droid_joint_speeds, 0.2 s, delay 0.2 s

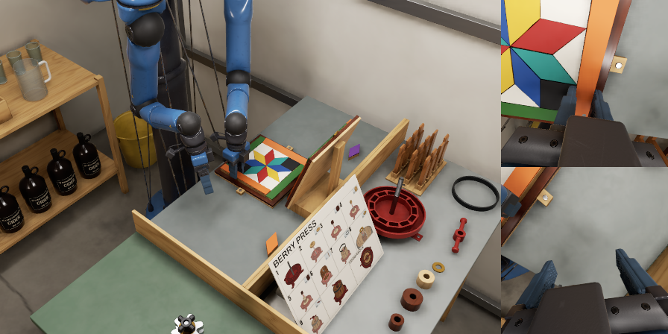R joints 12 -21 138 2 -99 -63, 344 -263 113, 30 -3 -95, 75 -61 25, 94. L joints -51 10 96 0 -105 52, 340 -106 40, 0 0 -100, 1 -100 0, 26. Torso joints 744. Base. Camera 1226 -1112 1349, -46 56 -69, 77 64 0

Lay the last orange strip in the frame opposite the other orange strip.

[0.00, 0.00, 0.00, 0.00, 0.00, 0.00, 0.00, 0.00, 0.00, 0.00, 0.00, 0.00, 0.00, 0.56, 0.000, 0.000, 0.000, 0.00]
